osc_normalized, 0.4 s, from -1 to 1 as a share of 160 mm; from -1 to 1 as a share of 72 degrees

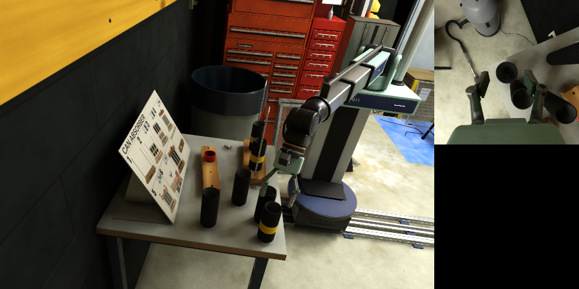R 879 -477 162, 46 -16 -87, -34 -94 0, 69. Camera 1521 -625 731, -84 -5 -54, -12 99 9

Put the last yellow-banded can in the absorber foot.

[0.063, -0.022, -0.239, 0.000, 0.000, 0.000, -0.43]
